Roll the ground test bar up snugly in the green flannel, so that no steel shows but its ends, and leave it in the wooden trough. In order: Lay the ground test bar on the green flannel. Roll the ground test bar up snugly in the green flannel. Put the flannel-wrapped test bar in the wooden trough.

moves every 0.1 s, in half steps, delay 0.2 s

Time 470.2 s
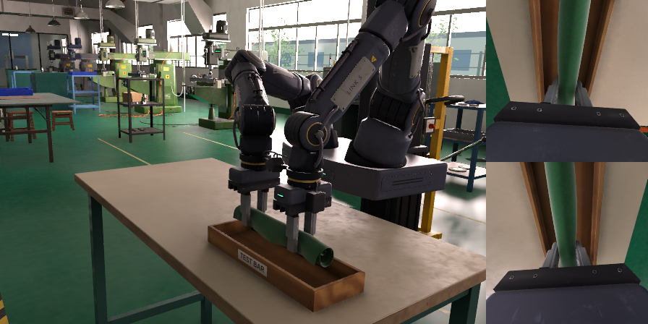C512 R509588485500600500418500443031e502503559 L532588452500600500582500558031e579469472

R503532503 L504532502
R501536501 L501538501
R497534500 L499534499
R494526497 L494524497
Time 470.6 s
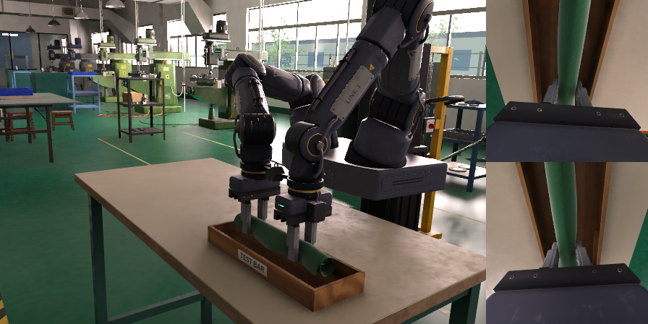C512 R509594485500600500418500442031e502506558 L532594452500600500581500558031e577472470

R493516498 L494516497
R496512498500498500519 L496512498500500500519
R499506501
L499498501
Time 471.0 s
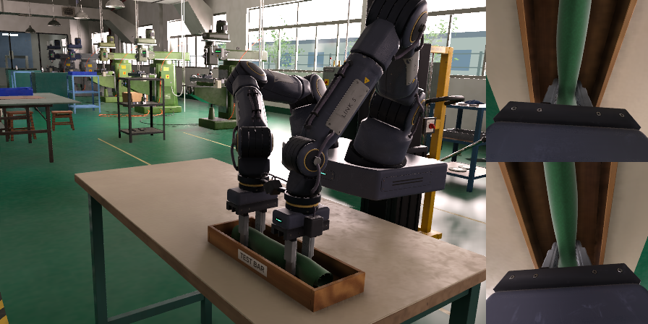C512 R508600484500600500419500442031e503511557 L531600451500600500581500558031e574476468

L499500501
hold
hold
hold
